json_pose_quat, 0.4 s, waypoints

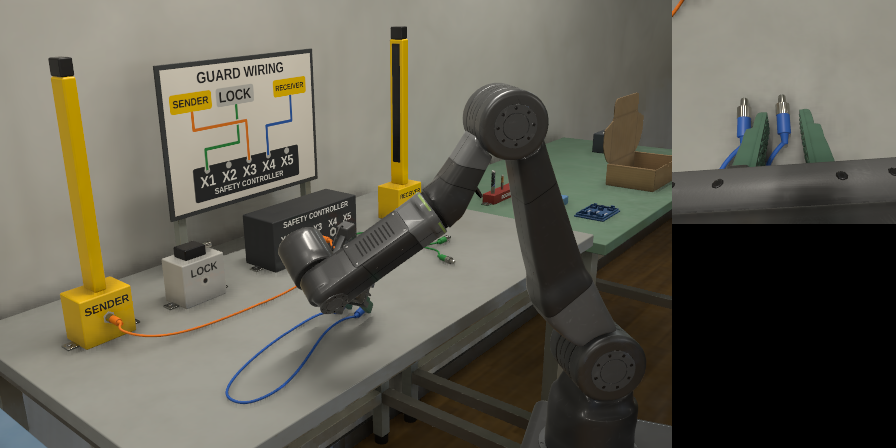R 474 33 27, -6 -74 -67, -100 8 0, 29. Base. Camera 4 1111 569, 41 -86 -31, -91 -42 -3
{"arm": {"position": [0.474, 0.033, 0.027], "rotation": [0.298, 0.623, -0.670, 0.273], "gripper": 0.029}, "base": [0.000, 0.000, 0.000]}

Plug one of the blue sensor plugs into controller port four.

{"arm": {"position": [0.474, 0.028, 0.017], "rotation": [0.297, 0.623, -0.670, 0.273]}}
